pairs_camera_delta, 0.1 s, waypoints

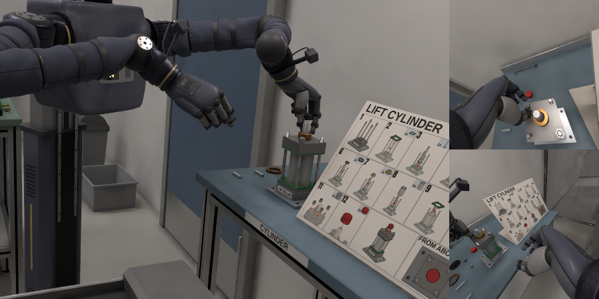R -4 -62 1076, 41 58 70, 73 24 -64, 11, tips 15 28 124, 15 65 125, 6 43 74, -10 40 66, -21 39 59. L 204 -50 1251, 5 99 10, -74 11 -67, 9, tips 15 -30 125, 15 -64 126, 6 -43 74, -10 -40 66, -22 -39 59. Base. Camera 427, 9 -96 -26

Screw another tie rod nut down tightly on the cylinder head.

R: position x=+0 y=+1 z=-1 rotation rx=-0.4 ry=+0.0 rz=+0.3 grip=+1 thumb thumb_x=+0 thumb_y=+0 thumb_z=+0 index index_x=+0 index_y=+0 index_z=+0 middle middle_x=+0 middle_y=+0 middle_z=+0 little little_x=-1 little_y=+0 little_z=+0 | L: position x=+0 y=+1 z=-2 rotation rx=+0.1 ry=+0.1 rz=+0.1 grip=-7 thumb thumb_x=+0 thumb_y=-6 thumb_z=+0 index index_x=+1 index_y=+6 index_z=+0 middle middle_x=+0 middle_y=+0 middle_z=+0 ring ring_x=+0 ring_y=+0 ring_z=+1 little little_x=+0 little_y=+0 little_z=+1 | base forward=+0 left=+0 turn_left=+0.0
